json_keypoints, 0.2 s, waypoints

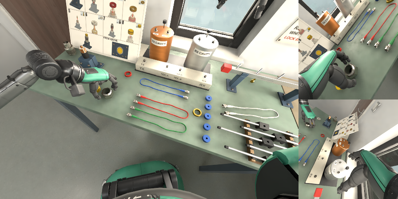R 562 -379 282, 1 1 -100, 70 71 1, 96, tips 15 -12 123, 21 106 124, 4 106 125, -13 107 122, -28 104 102. L 490 98 25, 0 -1 -100, -59 81 0, 59, tips 15 -10 124, 24 -84 125, 6 -84 125, -10 -40 66, -22 -39 60. Base. Camera 182 -15 419, 52 -13 -84, -17 -98 4
{"right": {"points": [561.3, -379.8, 402.2, 521.3, -420.4, 281.7, 602.6, -337.7, 282.7], "thumb": [15.0, -12.0, 123.1], "index": [21.1, 105.6, 124.2], "middle": [4.0, 106.2, 125.3], "ring": [-12.5, 106.7, 121.6], "little": [-28.2, 104.4, 102.2]}, "left": {"points": [490.3, 98.6, 145.4, 466.4, 129.8, 25.2, 513.3, 65.7, 25.5], "thumb": [15.1, -9.6, 124.4], "index": [23.8, -83.8, 125.3], "middle": [5.8, -84.2, 125.3], "ring": [-9.7, -39.8, 66.2], "little": [-21.7, -38.7, 59.8]}, "base": [0.0, 0.0, 0.000]}

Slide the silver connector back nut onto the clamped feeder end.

{"right": {"points": [561.3, -379.8, 402.2, 521.3, -420.5, 281.8, 602.6, -337.8, 282.7]}, "left": {"points": [489.5, 98.7, 138.0, 465.7, 129.8, 17.8, 512.5, 65.8, 18.1], "thumb": [15.3, -9.7, 124.4], "index": [23.8, -84.0, 125.3], "middle": [5.8, -84.3, 125.3], "little": [-21.5, -38.6, 59.8]}, "base": [0.0, -0.1, 0.000]}
